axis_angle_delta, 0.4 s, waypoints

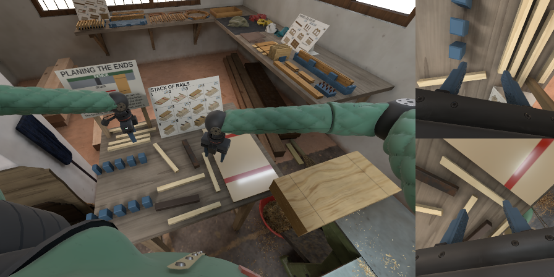R 566 118 951, 0 1 -100, -12 -99 -1, 62. L 599 555 922, 0 0 -100, 82 57 0, 62. Base. Head 16 49. Camera 138 28 1579, 63 18 -76, 27 -96 0

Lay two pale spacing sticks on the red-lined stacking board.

right position: 1.2 1.6 -2.2; rotation: -0.02 -0.01 1.00 30.5
left position: 0.0 0.0 0.0
base: 0.0 0.0 0.0
head: -0.2 -0.1
